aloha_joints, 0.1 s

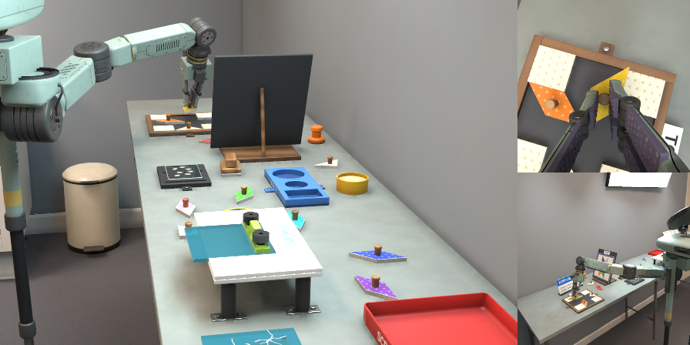R joints -88 102 90 50 106 94 -80, 479 687 72, -21 36 -91, 86 51 0, 12. Torso joints 603. Base. Camera 858 -1690 589, -6 95 -30, 100 7 1
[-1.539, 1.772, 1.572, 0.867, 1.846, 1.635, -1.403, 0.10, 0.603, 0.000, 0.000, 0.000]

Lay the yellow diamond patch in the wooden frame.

[-1.542, 1.753, 1.580, 0.882, 1.856, 1.614, -1.419, 0.00, 0.603, 0.000, 0.000, 0.000]
